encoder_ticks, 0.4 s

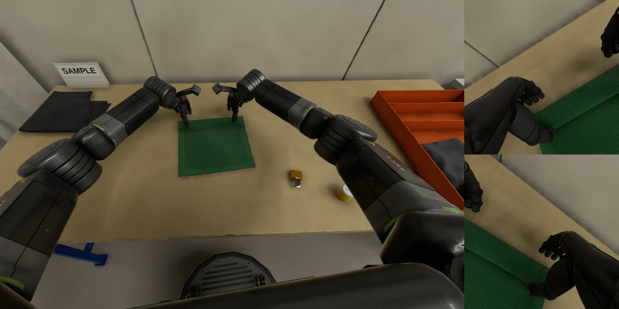R joints 68 16 -68 54 48 -55 40, 675 -97 49, -4 13 -99, 100 3 -3, 60, tips 15 9 124, 21 84 125, 4 84 125, -13 85 121, -27 87 109. L joints 69 15 -70 53 49 -55 40, 676 85 48, -4 -14 -99, -100 4 4, 60, tips 15 -9 124, 21 -84 126, 4 -84 125, -12 -85 122, -28 -87 110. Torso joints 303. Base. Head -8 52. Camera 84 -11 585, 58 -9 -81, -14 -99 0
2826,2231,1275,2665,2592,1418,2501,60,15,9,124,21,84,125,4,84,125,-13,85,121,-27,87,109,2837,2214,1257,2646,2604,1425,2506,60,15,-9,124,21,-84,126,4,-84,125,-12,-85,122,-28,-87,110,303,0,0,2048,1957,2641

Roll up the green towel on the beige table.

2809,2229,1273,2663,2581,1433,2505,60,15,9,124,21,84,125,4,84,125,-13,85,121,-27,87,109,2822,2210,1255,2641,2595,1440,2510,60,15,-9,124,21,-84,126,4,-84,125,-12,-85,122,-27,-87,110,303,0,0,2048,1957,2641
